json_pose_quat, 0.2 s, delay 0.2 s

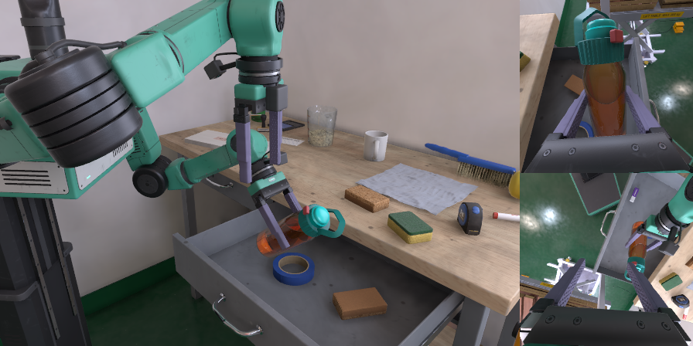R 428 -76 415, 1 0 -100, 46 89 1, 80. L 491 30 215, 51 -44 -74, -65 -76 1, 65. Camera 479 -656 648, -8 92 -39, 100 9 -1
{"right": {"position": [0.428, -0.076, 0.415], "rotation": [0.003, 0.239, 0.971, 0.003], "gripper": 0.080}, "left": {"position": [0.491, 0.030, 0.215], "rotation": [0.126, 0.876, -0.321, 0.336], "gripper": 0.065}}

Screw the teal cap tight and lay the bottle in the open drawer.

{"right": {"position": [0.427, -0.081, 0.416], "rotation": [-0.002, 0.230, 0.973, 0.001]}, "left": {"position": [0.473, 0.038, 0.199], "rotation": [0.037, 0.929, -0.358, 0.090], "gripper": 0.055}}
